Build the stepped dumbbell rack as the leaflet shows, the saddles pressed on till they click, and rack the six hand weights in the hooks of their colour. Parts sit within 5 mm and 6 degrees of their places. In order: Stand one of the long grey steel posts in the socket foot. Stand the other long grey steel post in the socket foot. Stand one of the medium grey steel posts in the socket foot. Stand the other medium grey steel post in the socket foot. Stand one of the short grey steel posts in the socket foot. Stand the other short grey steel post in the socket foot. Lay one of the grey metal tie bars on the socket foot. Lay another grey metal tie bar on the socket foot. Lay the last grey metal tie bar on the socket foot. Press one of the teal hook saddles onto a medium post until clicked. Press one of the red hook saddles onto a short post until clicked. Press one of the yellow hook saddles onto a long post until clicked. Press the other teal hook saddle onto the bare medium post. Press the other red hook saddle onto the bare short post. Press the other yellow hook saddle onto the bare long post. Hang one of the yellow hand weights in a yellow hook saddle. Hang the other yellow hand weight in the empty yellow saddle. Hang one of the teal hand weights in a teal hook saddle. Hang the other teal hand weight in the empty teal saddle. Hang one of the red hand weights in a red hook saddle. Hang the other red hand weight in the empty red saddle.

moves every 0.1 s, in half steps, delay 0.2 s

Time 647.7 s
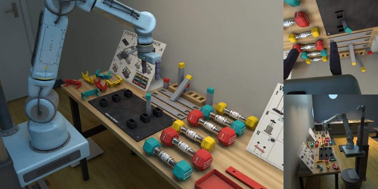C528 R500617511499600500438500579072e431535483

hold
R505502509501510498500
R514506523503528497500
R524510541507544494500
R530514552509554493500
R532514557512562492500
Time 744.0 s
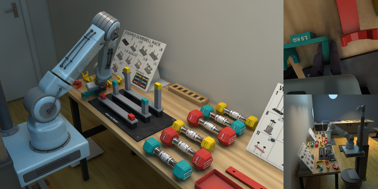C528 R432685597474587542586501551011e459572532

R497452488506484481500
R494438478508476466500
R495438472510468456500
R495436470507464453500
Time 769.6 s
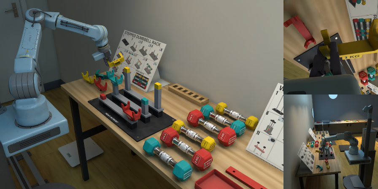C528 R449647619526595520588469536011e357579603

R563446427543540486500
R570462417545538486500
R576480406544534488500e567480489
R576490406543530490500e587486489
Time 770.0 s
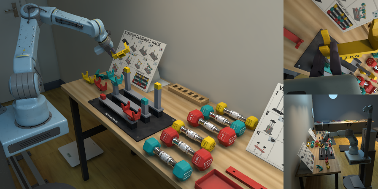C528 R460631607545582535588453496011e358572599

R579496405542528492500e604482481
R578498403544526494500e614480472
R575498404544522494500e621484460
R575496404546520493500e626486449
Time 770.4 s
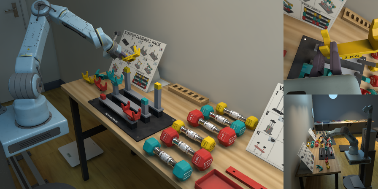C528 R477628587561564547579454460011e376568595

R574498405547520496500e627492441
R574500407547518496500e628500432
R570502410546514498500e623510428
R564506414545510497500e613518426
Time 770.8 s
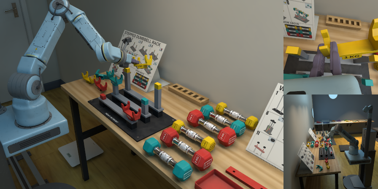C528 R493627566571544555570470435011e403565585

R554514427540508497500e597526434
R540520447533506499500
R523518471520504500500
R509508489509502499500
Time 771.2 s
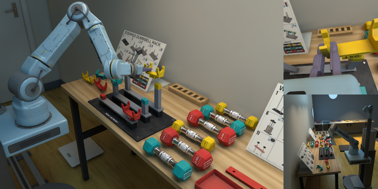C528 R507629548577524560563493422011e427569570

hold
hold
hold
R499504502
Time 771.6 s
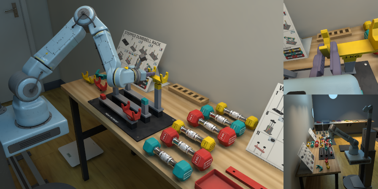C528 R510631544578517560561500421011e433572566

R501508503
R501510503
R499510502498498499500
R499512502
R500512500500500500500
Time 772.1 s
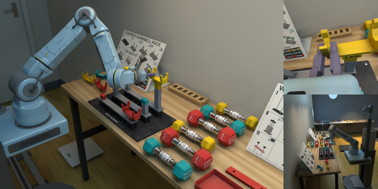C528 R510633544578518560561500421011e434573566

R500512500
R500512500
R500510500
R500510500
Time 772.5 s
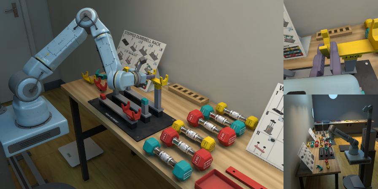C528 R510635545577518561562500421011e435574566

R500512500
R500514500
R500518500
R501518503
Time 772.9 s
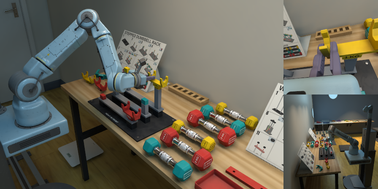C528 R510637544578517561562499421011e436576566

hold
R502516501
hold
hold
R500508500499500502500
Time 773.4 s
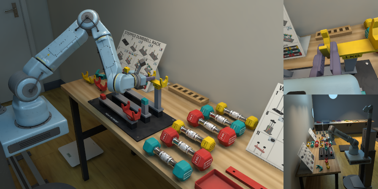C528 R510637544578516561561499421011e437576566

R500502500500500500510
R501500498
hold
hold
hold
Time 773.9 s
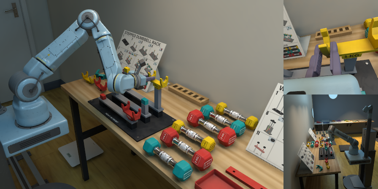C528 R510638544578516561561499421022e437576565

hold
hold
R481496483
R462484471497500501500e493474482
R464448472491500507500e460448492
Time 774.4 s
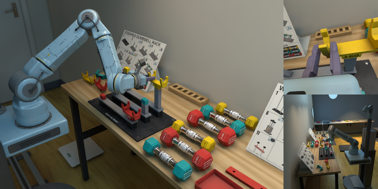C528 R510637544578516561562499421022e437576565

R478414491479498513500e425430508
R479402513471498518500e397430528
R472418536467498523500e387448548
R457470566467498523500e393482568
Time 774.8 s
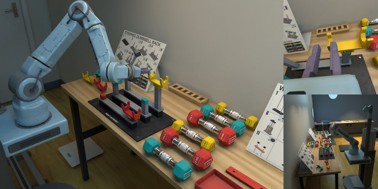C528 R503624540576528559562495422022e428565564

R443516589470498520500e403512585
R441542599473496519500e410532590
R438548600473496519500e409542588
R437548597473496517500e408548580
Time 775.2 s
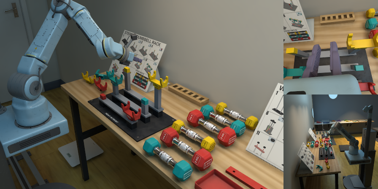C528 R493620555569552551565487425022e406560578

R437548597475494518500e409552572
R437548597474494520500e411554562
R437546597474494520500e413554552
R437546599474494520500e414554544
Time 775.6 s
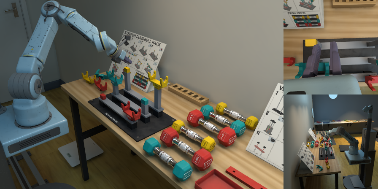C528 R480630576558570541570482431022e386570595

R438544595476494520500e425552534
R438544595476492520500e434550529
R438544595476492520500e442548524
R438544595476492520500e451546518
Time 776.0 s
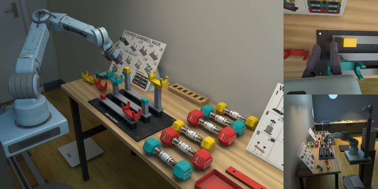C528 R466640597545584529576480438022e368582605

R437544597478492521500e461540514
R436542597478492521500e470538514
R436542597478492521500e481538514
R436544597480490522500e493536512
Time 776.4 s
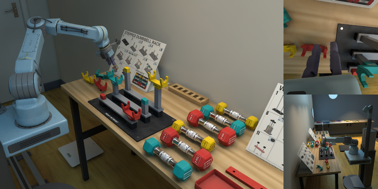C528 R453649618530594515582482446022e357592609

R437544597479490524500e503536512
R438542595479492524500
R436542597479492524500
R439542594482490523500
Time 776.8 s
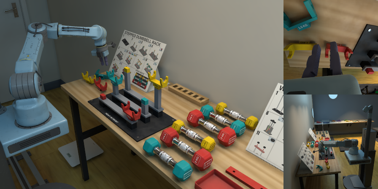C528 R439659639514599500588488454022e354600612

R443544589482490523500
R458546563485494520500
R474544537492496514500
R489528517497498507500
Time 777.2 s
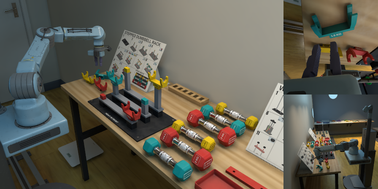C528 R426668659498599486592496461022e362607615

hold
hold
hold
R500500500
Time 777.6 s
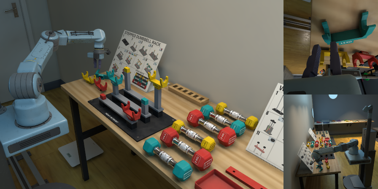C528 R424673662493598483592499462022e367612616

hold
R499510497
R496526494
R494538493
R497542492
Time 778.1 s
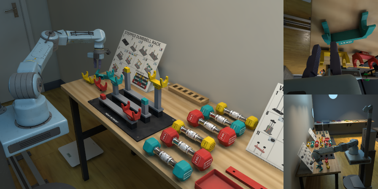C528 R424674661493598483592500462022e366612616

R499538493
R495526496
R494514498e494518504
R497506501e497514503
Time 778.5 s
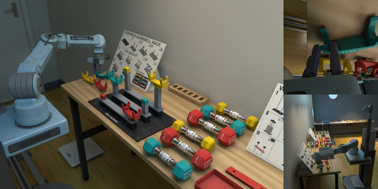C528 R423682660493598483592500462022e365617617

Re498502499
hold
R500500500498500499478
R500500500
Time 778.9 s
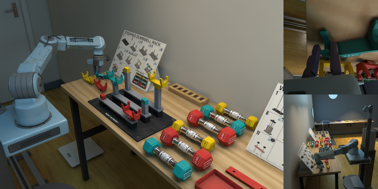C528 R422684660493598483592500462022e364619617

hold
hold
hold
hold
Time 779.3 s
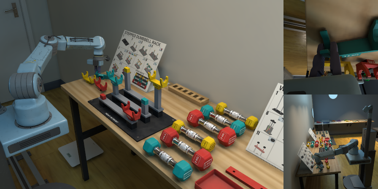C528 R422684660494598482592499462012e364619617

hold
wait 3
R501500498
hold
hold
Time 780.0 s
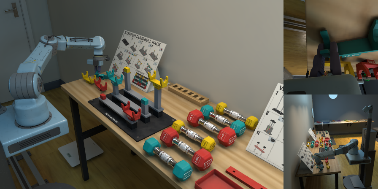C528 R422684660494598482592499462011e364619617

hold
R500470500503500499500
R503436499507502494500
R507402494510506487500
R513386486514508482500
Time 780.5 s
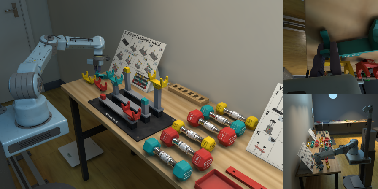C528 R422682660494598483592499462011e363617617

R521380470517508479500e451432477
R531384452521510476500
R541404433521510476500
R547420418520510478500
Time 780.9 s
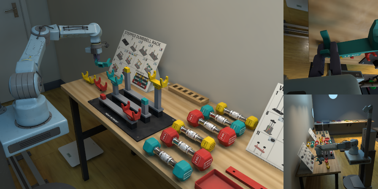C528 R425659656505600494590493457011e355603613

R556438404520510478500
R561452396520510478500e483466480
R561466391519510480500e495472485
R562474389519510482500e508468486
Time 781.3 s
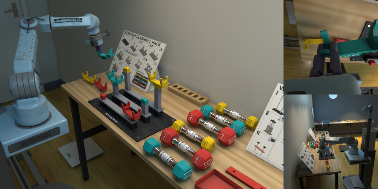C528 R435641640522597509585486449011e347591607

R561476391519508482500e521462485
R562476389520508483500e533458483
R561474391520508484500e545454480
R562474389520508484500
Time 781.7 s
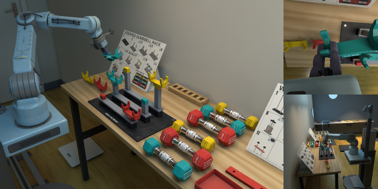C528 R448634616536591522579482441011e348583604

R562474389520506484500
R560474388520506483500
R563474387522508483500
R562474389521508485500e593444448
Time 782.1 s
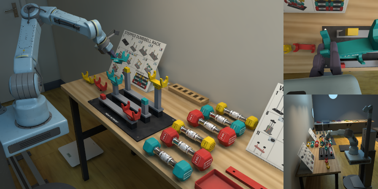C528 R461628592548581533573483434011e360572598

R562472389521506485500e597446439
R559474390522504483500
R553482399521504485500
R550490406521504487500
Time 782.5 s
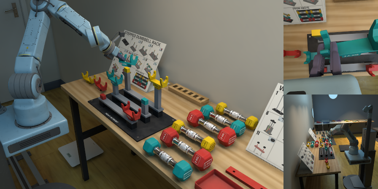C528 R475623568559569542568486428011e380559586

R546504415519504486500e598494442
R543522423519504486500e612530471
R541540428521504487500e625554481
R535568439523504488500e631562468
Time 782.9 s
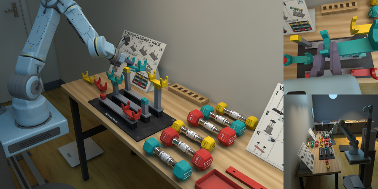C528 R486621547567555550565491424011e401552570

R526592453521502487500e625562451
R517592470515502489500e603558452
R506574485511502494500e570548469
R499544497
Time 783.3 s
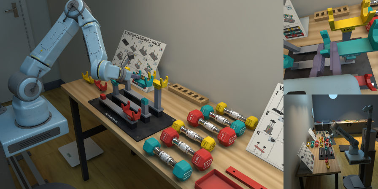C528 R493635534573540556562497422011e428565563

hold
hold
hold
hold
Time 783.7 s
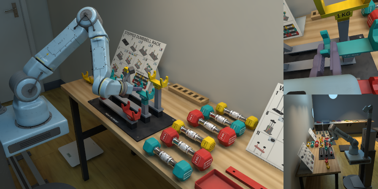C528 R494646532574535557561499421011e438572559

R500502500
R502506501
R504510502500498500500
R502510501
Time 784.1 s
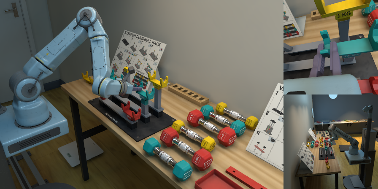C528 R494646532574535557561499421011e438572559

R500510500
R500512500
R500512500
R500512500
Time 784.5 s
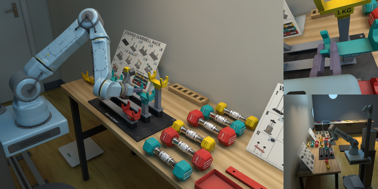C528 R495648532574535558562499422011e439573559

R500512500
R500510500
R500510500
R500514500
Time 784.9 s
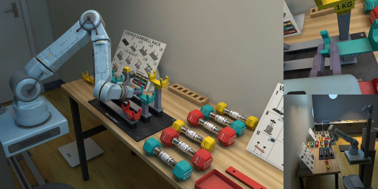C528 R495651532574535558562499422011e441575558

R500518500
R502520501501500503500
R502502501500500500500
hold
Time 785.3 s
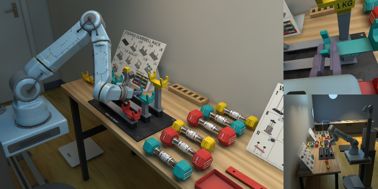C528 R494651532574533558562499421011e442576558

hold
hold
hold
hold
R501502498498500499510
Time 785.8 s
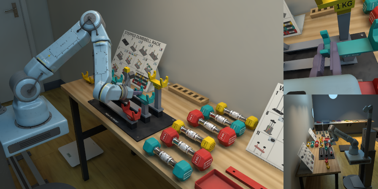C528 R494651532574533558562499421011e442575558

R503502499
R503502497
R501500498500500500500
hold
hold
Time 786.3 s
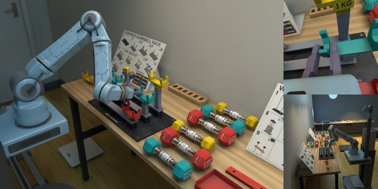C528 R495651532574534558562498422022e442576558

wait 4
R499500502
hold
hold
hold
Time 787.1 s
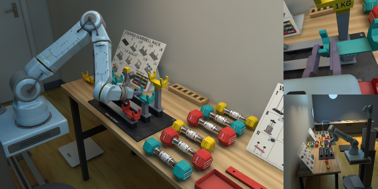C528 R495651532574534558562498421022e442576557

R500472500
R499440502497500501500
R491418511482494501500e428442533
R482412527464488502500e399436549
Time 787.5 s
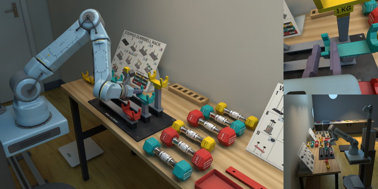C528 R495647532574534558562498422022e440574558

R466432551455484503500e379428545
R453464565455482503500e373426525
R448484578455480505500e368430510
R443496584456478506500e373438497
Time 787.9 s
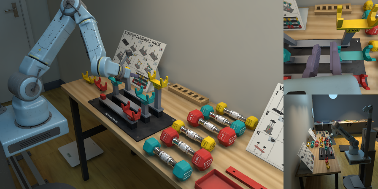C528 R489632540568550554569480431022e420560565

R438502591456476507500e380444482
R434510596455474509500e395450467
R431512601457472510517e408462470
R430514605459468511500
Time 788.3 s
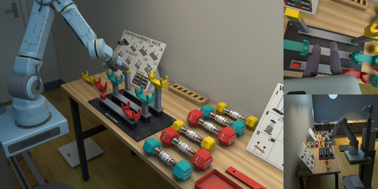C528 R477631559557569545581464453022e393546565

R429514607459466511500
R426514610460464512500e427528560
R426516608461464514500
R428528604463462517500
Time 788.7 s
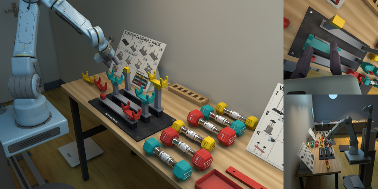C528 R461633582541585533591461487039e375542564

R429542602464458519500
R433562593467456523500
R444582576469458522500
R458602558474460521500
